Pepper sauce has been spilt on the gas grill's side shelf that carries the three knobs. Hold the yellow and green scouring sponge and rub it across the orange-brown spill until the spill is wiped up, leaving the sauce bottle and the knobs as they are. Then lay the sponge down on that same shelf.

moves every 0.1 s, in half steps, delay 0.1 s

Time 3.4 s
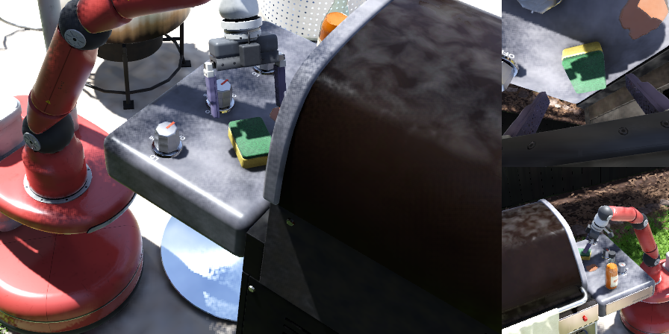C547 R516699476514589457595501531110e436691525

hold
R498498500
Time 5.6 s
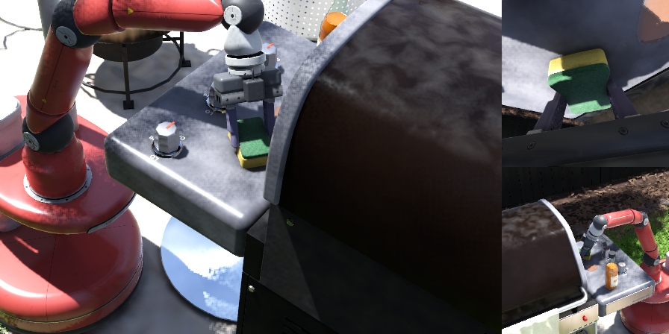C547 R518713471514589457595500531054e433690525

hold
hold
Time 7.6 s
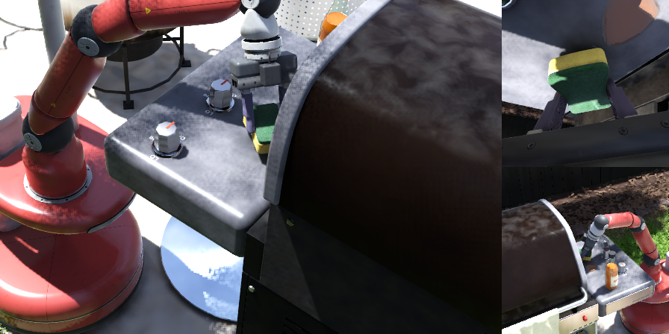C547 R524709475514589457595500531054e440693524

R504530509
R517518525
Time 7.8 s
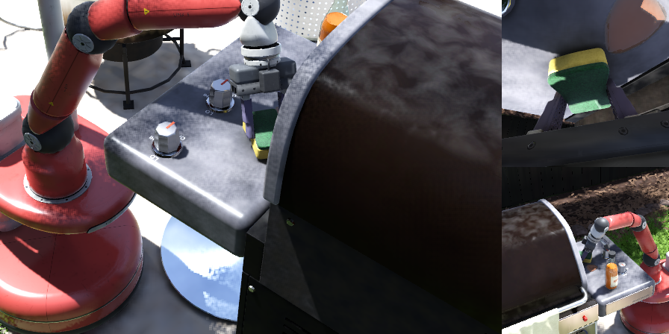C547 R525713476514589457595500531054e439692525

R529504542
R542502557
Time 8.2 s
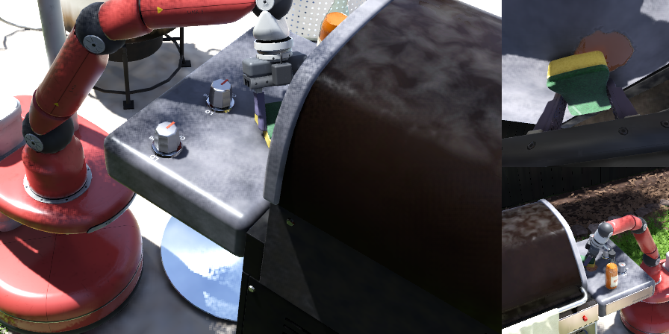C547 R533713487514589457595500531054e445695528

R537502560
R517500549
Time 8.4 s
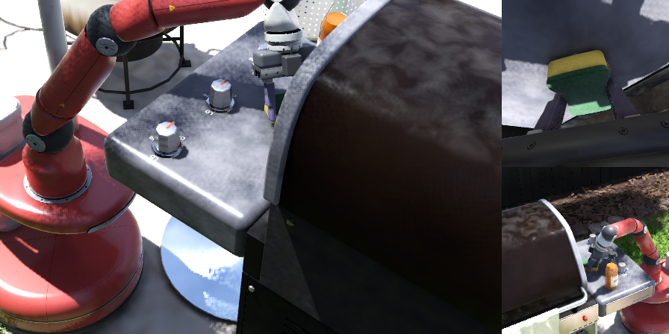C547 R537713493514589457595500531054e450697529

R496500536
R478500515
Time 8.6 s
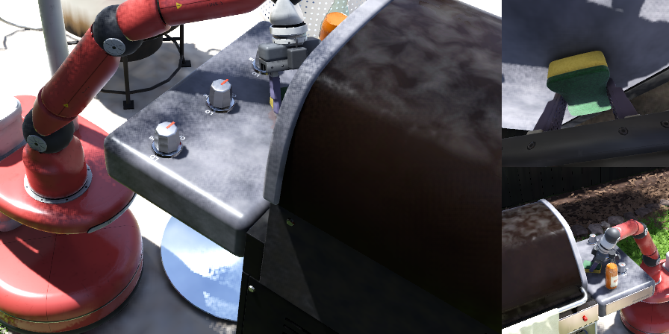C547 R537713497514589457595500531054e449697531

R466500494
R457500465
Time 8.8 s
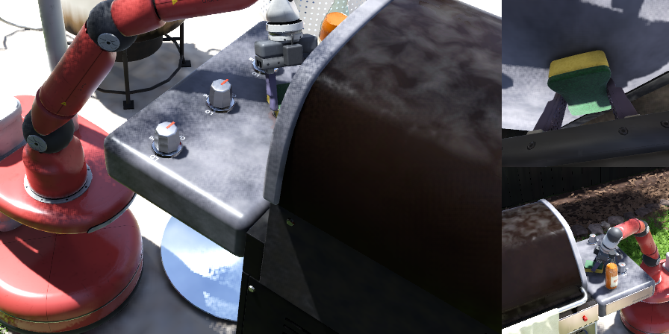C547 R534713497514589457595500531054e445694531

R453500446
R453500437
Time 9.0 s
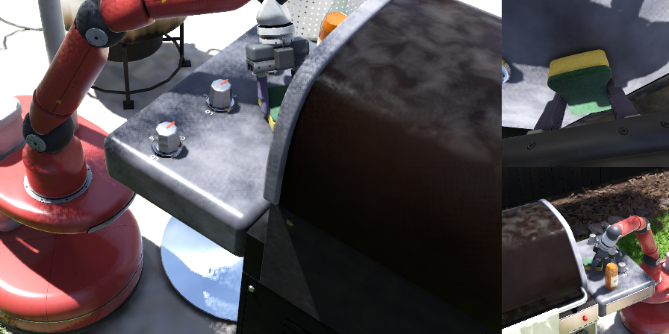C547 R529713491514589457595499531054e440692530

R456496442
R465484457
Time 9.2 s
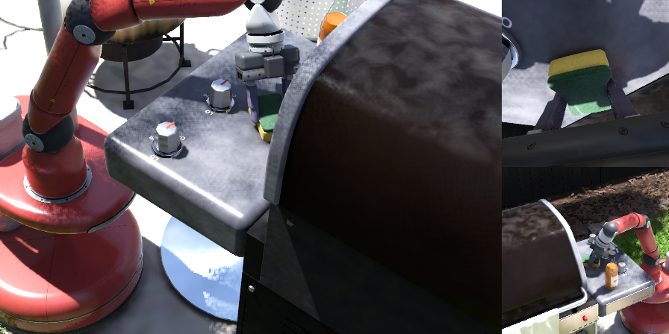C547 R525713485514589457595500531054e436691529

R474470473
R481460485
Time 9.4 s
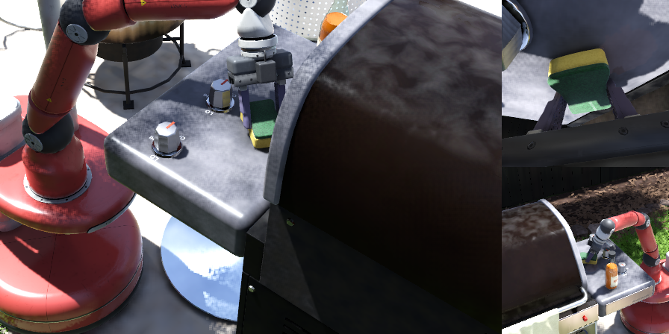C547 R522710482514589457595500531054e435690529

R484460490
R489476495
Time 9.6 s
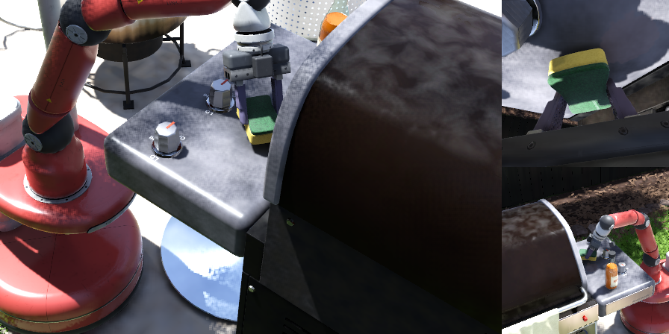C547 R521706481514589457595500531054e436691528

hold
hold
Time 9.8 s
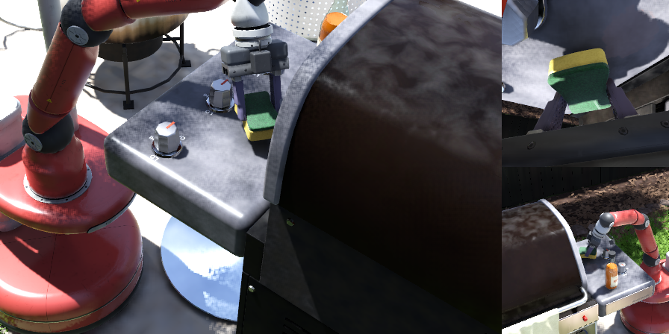C547 R520705481514589457595500531054e436691528

hold
R498514500
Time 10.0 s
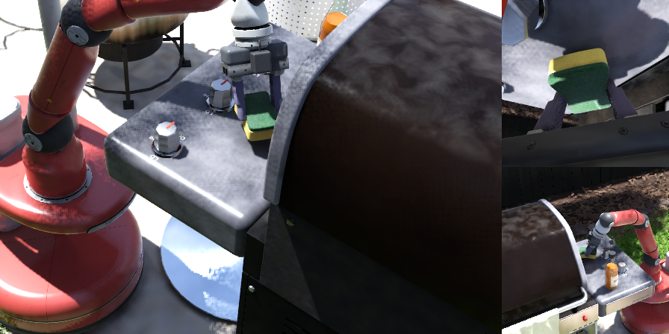C547 R520705481514589457595500531054e436691528

R498530500
R498534500
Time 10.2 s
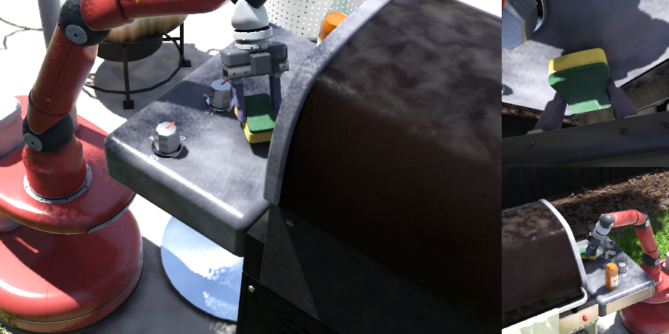C547 R520709481514589457595500531054e435690528

R496528501
R496516501
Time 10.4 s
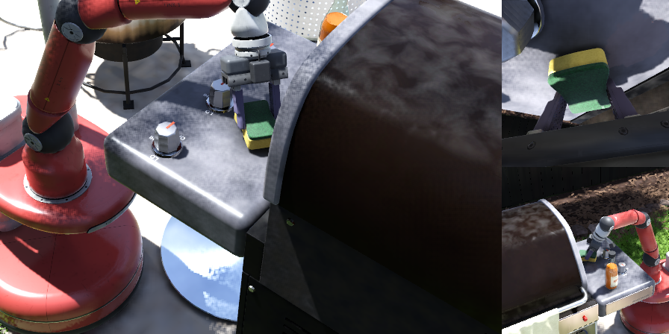C547 R520712481514589457595500531054e433689529

hold
hold
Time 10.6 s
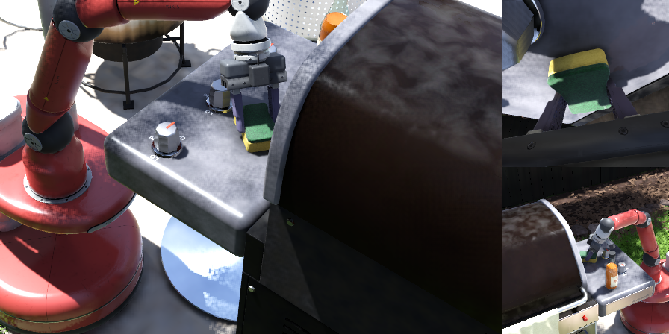C547 R520713481514589457595500531054e433689529

R498498500500500500540
R498498500500500500540
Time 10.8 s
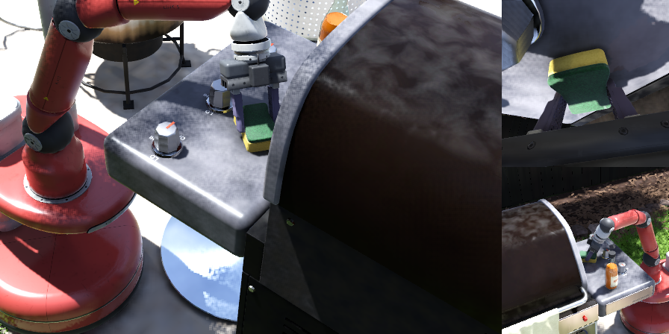C547 R520713481514589457595500531061e433689529

R498498500500500500540
R498498500500500500534
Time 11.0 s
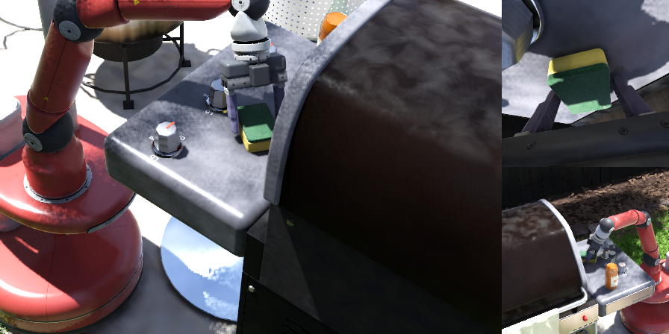C547 R520713481514589457595500531090e433689529

hold
hold
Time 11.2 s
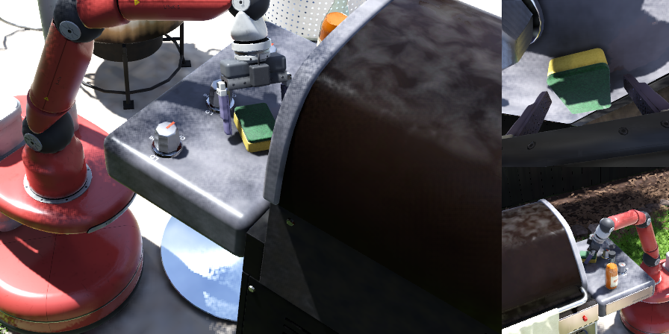C547 R520713481514589457595500531109e433689529

R496496501
R494480509
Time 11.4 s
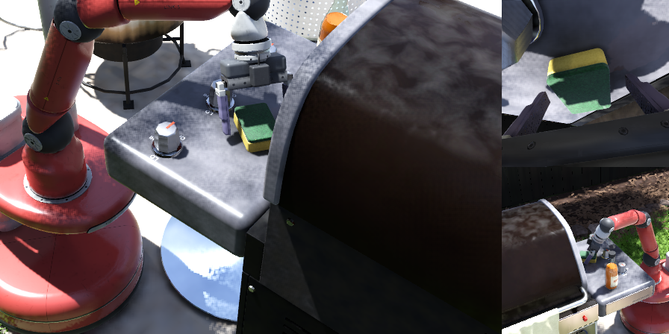C547 R520713481514589457595500531109e433689529

R491460519
R489446528
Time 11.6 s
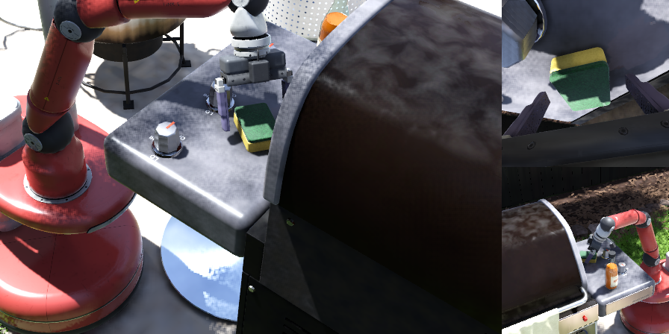C547 R519709483514589457595500531109e433689530

R488438534
R484428541
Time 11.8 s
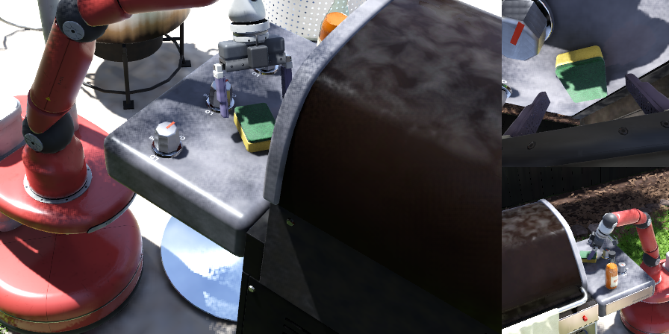C547 R518702487514589457595500531109e435690530

R483424547
R484438541
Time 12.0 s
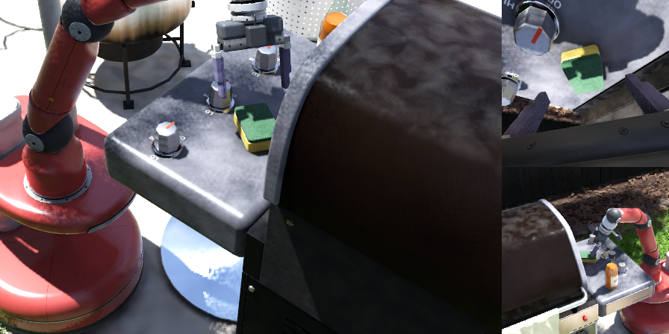C547 R517694492514589457595500531109e438691531

R487458528
R491478512
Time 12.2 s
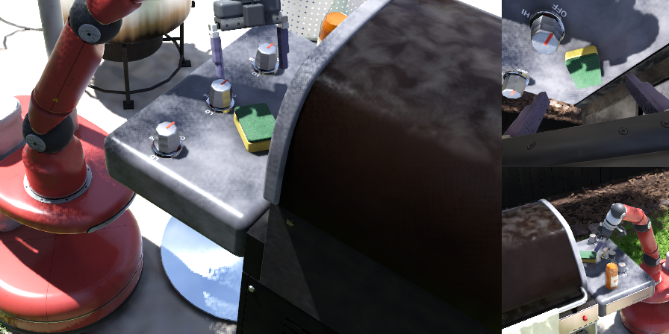C547 R516689495514589457595500531109e441692532

hold
hold
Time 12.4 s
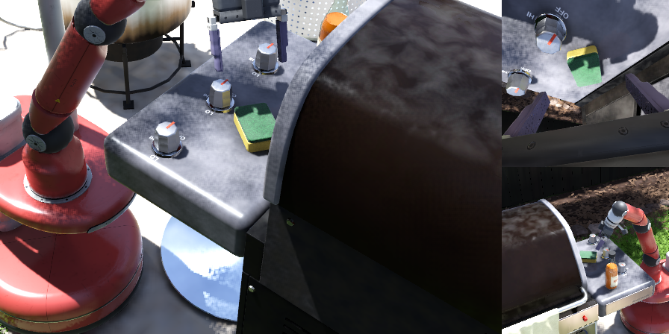C547 R515688496514589457595500531109e442693532

hold
hold
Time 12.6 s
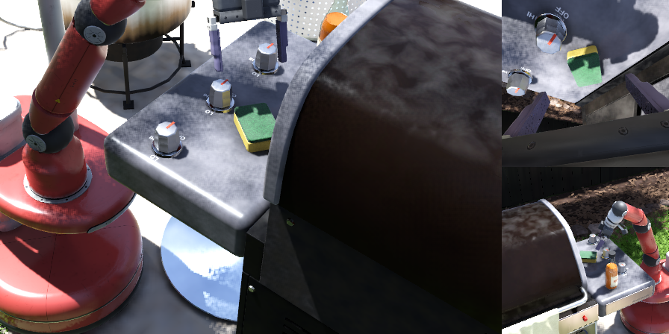C547 R515688496514589457595500531109e442693532

hold
hold
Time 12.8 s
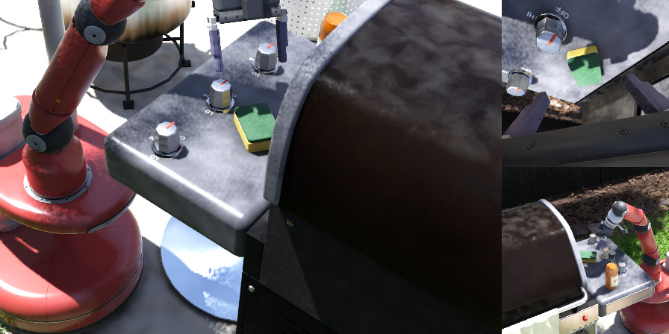C547 R515688496514589457595500531109e442693532

hold
hold
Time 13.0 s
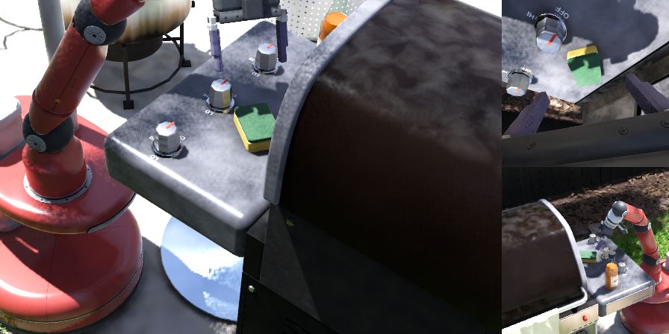C547 R515688496514589457595500531109e442693532

hold
hold
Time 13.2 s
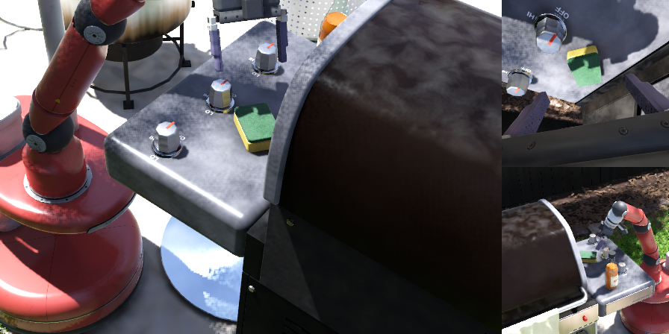C547 R515688496514589457595500531109e442693532

hold
hold
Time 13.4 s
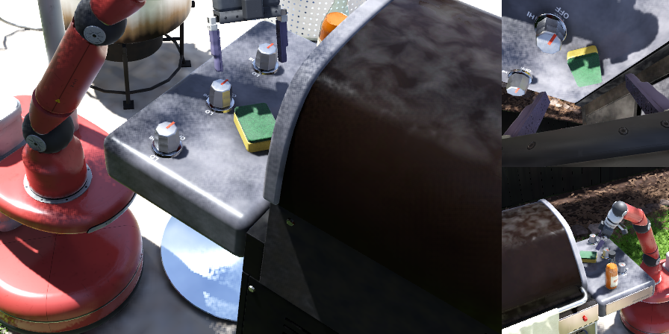C547 R515688496514589457595500531109e442693532

hold
hold
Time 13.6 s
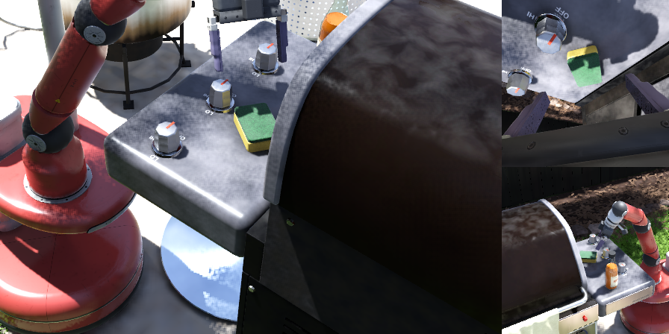C547 R515688496514589457595500531109e442693532

done
